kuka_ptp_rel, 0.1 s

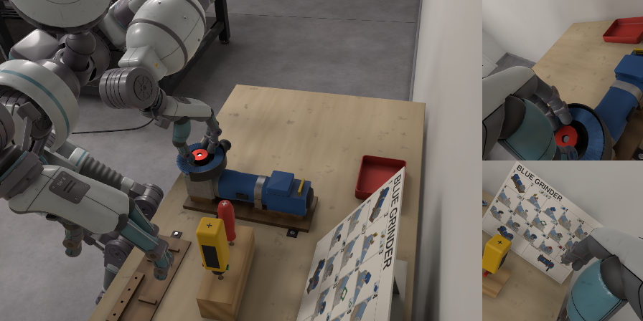R joints 35 91 40 100 91 -91 11, 589 -620 312, 0 0 -100, 100 0 0, 119, tips 21 -14 152, 34 129 154, 9 130 155. L joints 157 -4 -98 101 105 -111 157, 549 -198 157, 0 2 -100, -53 -85 -2, 33, tips 22 -30 153, 35 -82 154, 9 -85 153. Torso joints 273. Base. Camera 908 -953 817, -25 72 -65, 96 25 -9

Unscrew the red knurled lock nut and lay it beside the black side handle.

R: PTP_REL {A1 -0.07, A2 0.09, A3 -0.06, A4 -0.04, A5 0.04, A6 0.11, A7 0.01}
L: PTP_REL {A1 -0.67, A2 2.37, A3 1.11, A4 3.71, A5 -5.53, A6 3.33, A7 -8.93}
L: GRIP(38.8)
